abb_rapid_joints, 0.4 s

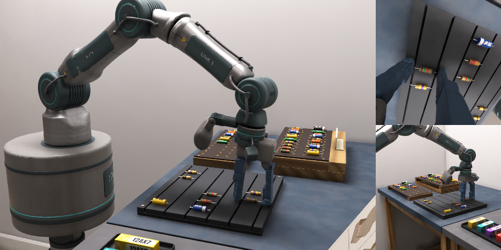R joints 38 52 70 -2 64 -104, 544 -411 14, -11 5 -99, -91 39 12, 53. Torso joints 161. Camera 392 -1283 394, 3 97 -23, 100 -3 -1
MoveAbsJ [38.0,52.5,70.2,-2.0,63.6,-104.0], vmax, fine, tool0;
g_MoveTo 52.7;
Set_torso [161.0];

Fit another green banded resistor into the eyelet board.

MoveAbsJ [38.0,53.3,69.2,-1.8,64.7,-104.2], vmax, fine, tool0;
g_MoveTo 43.7;
